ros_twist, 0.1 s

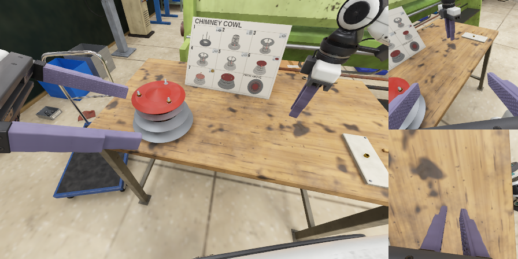R 471 -376 136, 0 1 -100, -79 62 0, 24. L 349 79 298, 20 -83 -52, -95 -29 8, 128. Base. Camera 147 -10 474, 64 -8 -76, -13 -99 0

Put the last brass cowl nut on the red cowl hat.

right_twist: {linear: {x: -0.095, y: -0.213, z: -0.042}, angular: {x: 0.00, y: 0.00, z: 0.00}}
right_gripper: {position: 0.024}
left_twist: {linear: {x: 0.000, y: 0.000, z: 0.000}, angular: {x: 0.00, y: 0.00, z: 0.00}}
left_gripper: {position: 0.128}
cmd_vel: {linear: {x: 0.000, y: 0.000}, angular: {z: 0.00}}
